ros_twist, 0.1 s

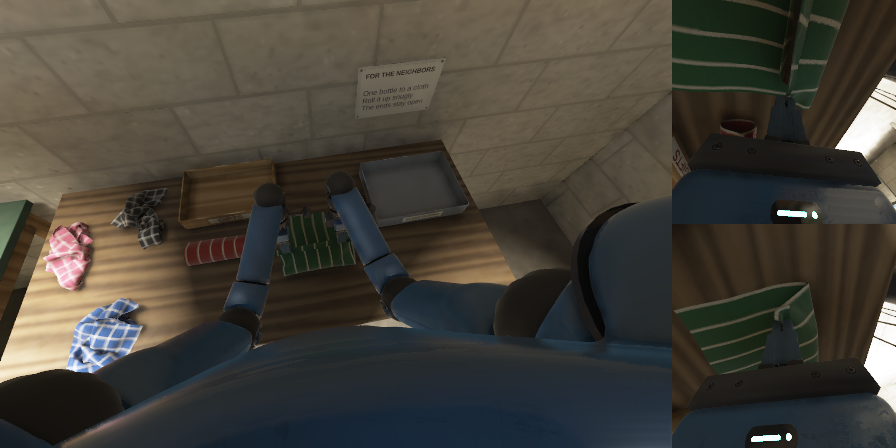R 457 -102 90, -21 0 -98, -98 0 21, 2. L 454 79 90, -21 0 -98, -98 1 21, 2. Base. Camera 94 -13 865, 47 -9 -88, -19 -98 0

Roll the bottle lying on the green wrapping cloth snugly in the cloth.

right_twist: {linear: {x: 0.026, y: -0.005, z: -0.016}, angular: {x: -0.01, y: 0.13, z: 0.00}}
right_gripper: {position: 0.004}
left_twist: {linear: {x: 0.035, y: -0.007, z: -0.021}, angular: {x: -0.01, y: 0.13, z: 0.00}}
left_gripper: {position: 0.003}
cmd_vel: {linear: {x: 0.000, y: 0.000}, angular: {z: 0.00}}
